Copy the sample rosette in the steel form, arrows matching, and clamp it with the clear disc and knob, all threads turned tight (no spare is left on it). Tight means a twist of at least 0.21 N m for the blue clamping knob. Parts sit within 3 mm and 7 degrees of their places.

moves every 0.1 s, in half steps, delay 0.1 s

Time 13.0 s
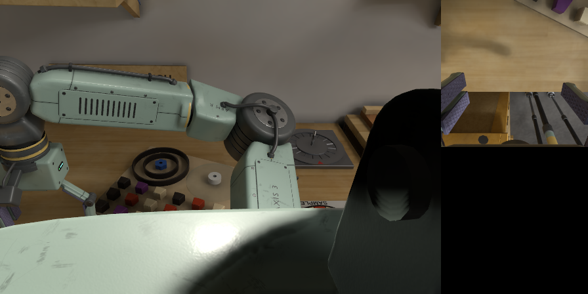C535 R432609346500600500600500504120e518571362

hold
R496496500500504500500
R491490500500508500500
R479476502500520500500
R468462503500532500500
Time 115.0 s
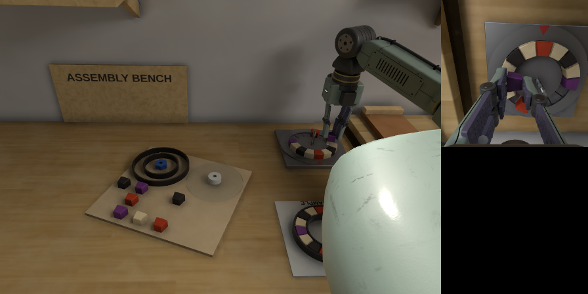C535 R582618442500600499400500494021e620577363

hold
hold
hold
R500500500
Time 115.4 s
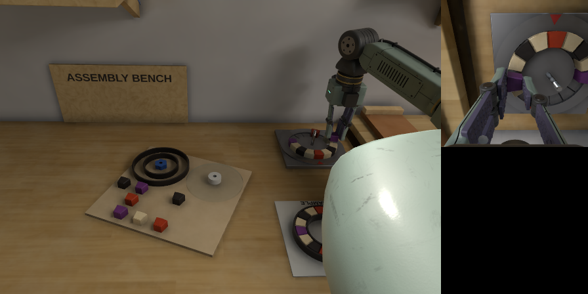C535 R585620444500600500400500497021e620578364

R502502499
R501508497
R501516497
R500526500
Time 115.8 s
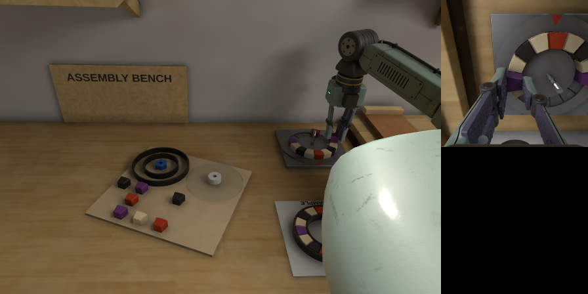C535 R585621444500600500400500497021e620578363

R500530500
R500524500e506506495
R499514498
hold
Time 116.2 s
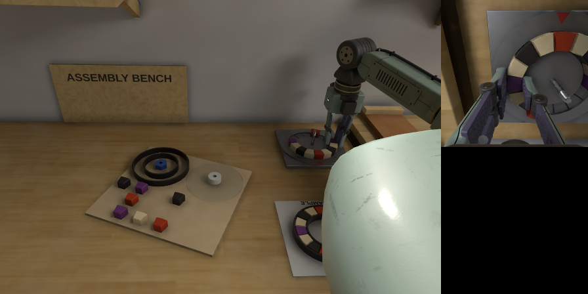C535 R585626444500600500400500497021e621581363

hold
R499500498
R499496498
R500494496
R500496496
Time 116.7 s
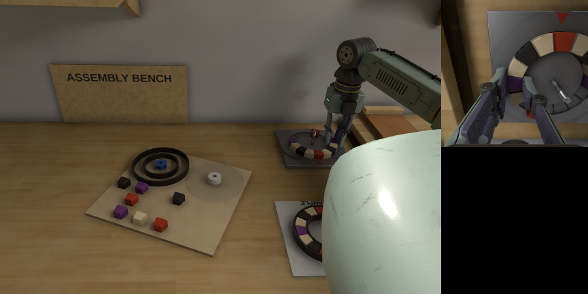C535 R585625444500600500400500497021e621580363

R501504497
R500510500
R500510500
hold
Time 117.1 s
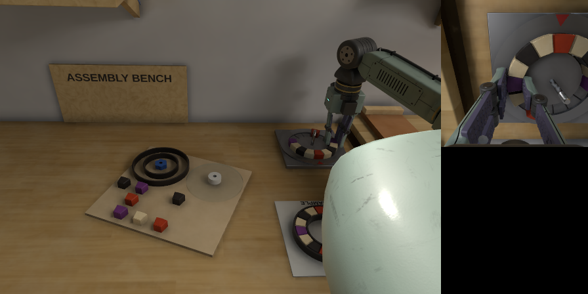C535 R585625444500600500400500497021e622581363

hold
R500502500
R500496500
R499494503
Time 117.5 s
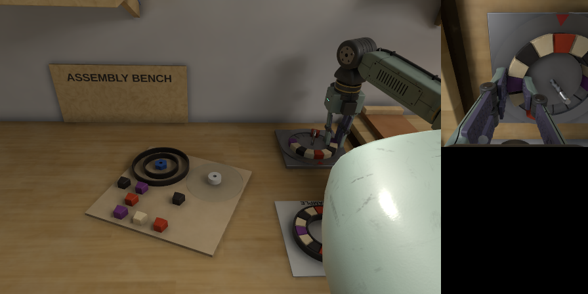C535 R585625444500600500400500497021e621581363

R500496504
R500504504
R501512502
R500510500
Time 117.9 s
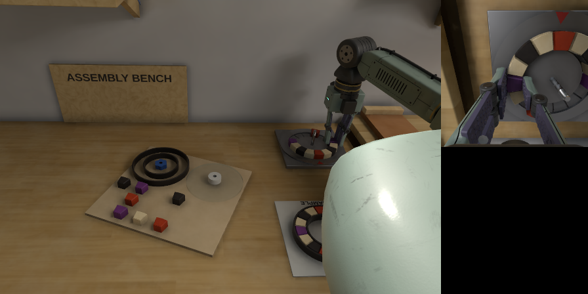C535 R585626445500600500400500497021e621581363

R500506500
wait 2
R500500500
R500496500
R500494496
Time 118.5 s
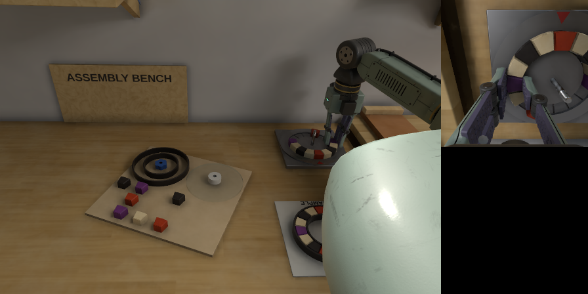C535 R585626445500600500400500497021e621581363

R500496491
R501504493
R501510497
R501510497
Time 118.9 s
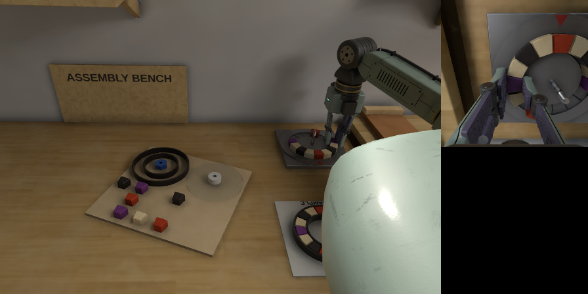C535 R585626444500600500400500497021e622581363

hold
hold
R500500500
R500494500
R499494503e495490503
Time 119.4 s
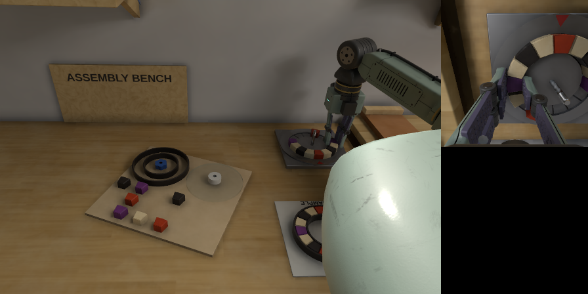C535 R585626444500600500400500497021e622581363

R499496507
hold
R501506502
R500506500
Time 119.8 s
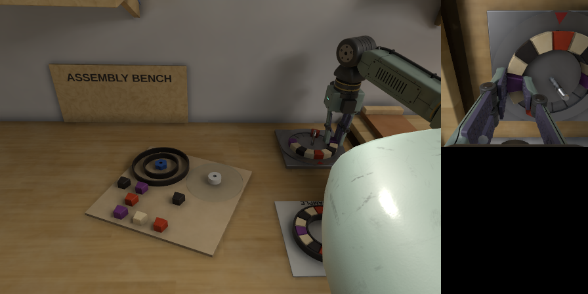C535 R585625445500600500400500497021e621580363

R500506500
hold
hold
hold
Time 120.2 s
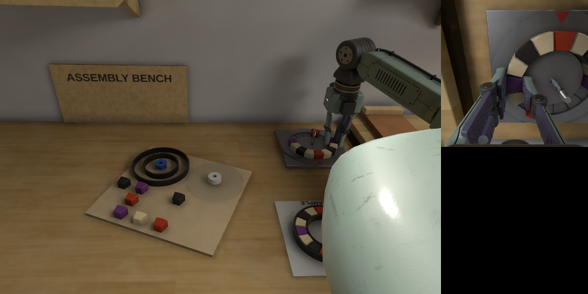C535 R585626444500600500400500497021e621581363

R500500500500500500510
R500500500500500500508
hold
hold
R500494500
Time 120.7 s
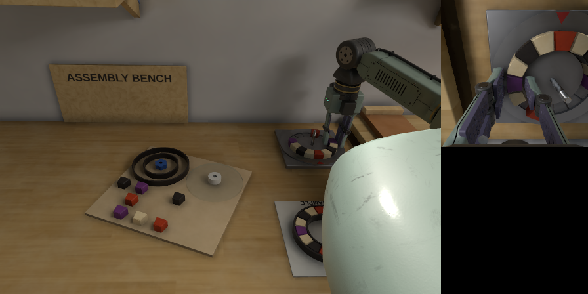C535 R585626444500600500400500497029e621581363

R500482500
R497460499500496500500
R491436496500488500500
R468430481500480500500e487462497
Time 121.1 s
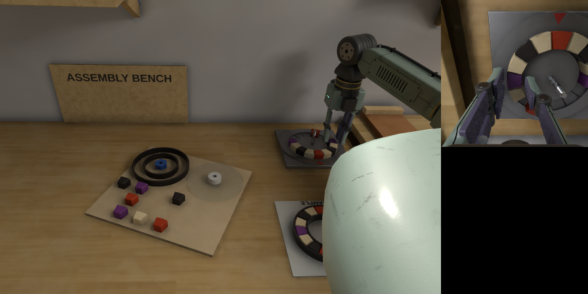C535 R584621444500600500400500495029e620578364

R431444461500472500500e489466497
R402470444500468500500e491480500
R387490436500464500500e491492505
R385502433500464500500e486500512
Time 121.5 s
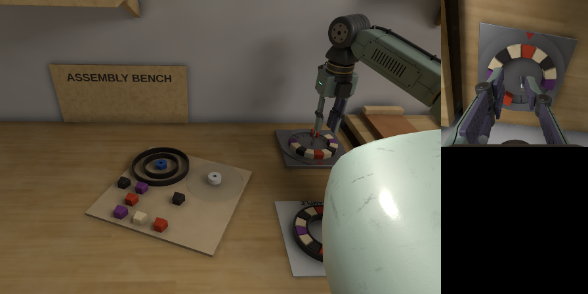C535 R572611437500600500403500478029e618573363

R381506433498464501500e476502519
R381508433498466501500e471500522
R381506433498466501500e464498525
R381506430498464501500e455500530
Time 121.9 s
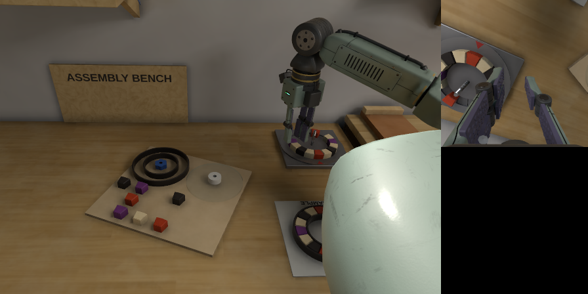C535 R548612424501600501411501454029e614572366

R380506431498464501500e447500532
R384506436498466501500e440498533
R381506433499464503500e431496533
R382506432499464503500e422496533
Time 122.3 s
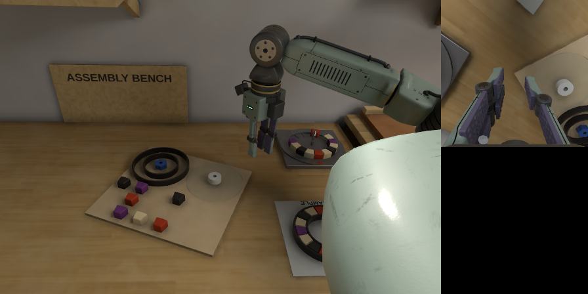C535 R524613410501600500425501434029e603572372

R383508434500464500500e417498531
R382506432500464500500e409496528
R385508433500466500500e404498524
R395512439499468503500e411504519
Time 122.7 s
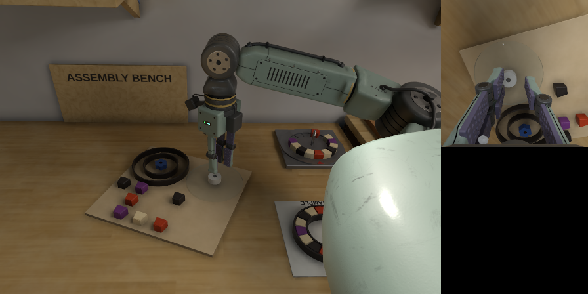C535 R500614397501600500445501417029e586571379

R415522451499474503500e427512515
R441530467499480503500e449516510
R469532484500488500500
R491524496500494500500
